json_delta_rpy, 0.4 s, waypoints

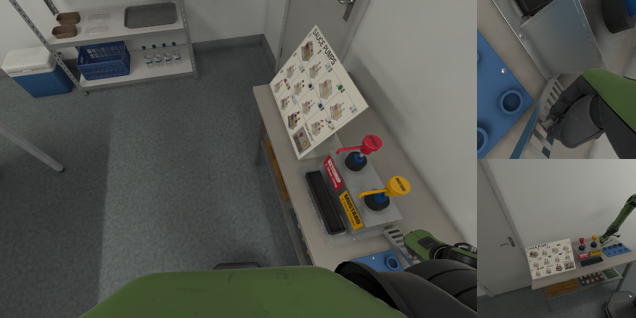R 185 -537 91, -21 -49 -85, 92 18 -34, 0, tips 15 42 123, 23 54 125, 6 54 125, -10 43 56. Base. Camera 117 -4 817, 50 -2 -87, -4 -100 0

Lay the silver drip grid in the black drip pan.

{"arm": {"position": {"x": -23.4, "y": 137.3, "z": 10.7}, "rotation": {"roll": 5.8, "pitch": 0.7, "yaw": 1.5}, "thumb": {"thumb_x": 5.3, "thumb_y": 36.9, "thumb_z": -22.9}, "index": {"index_x": -4.0, "index_y": -22.1, "index_z": -11.9}, "middle": {"middle_x": -1.3, "middle_y": -19.4, "middle_z": -11.6}, "ring": {"ring_x": 0.0, "ring_y": -0.4, "ring_z": 0.3}}}
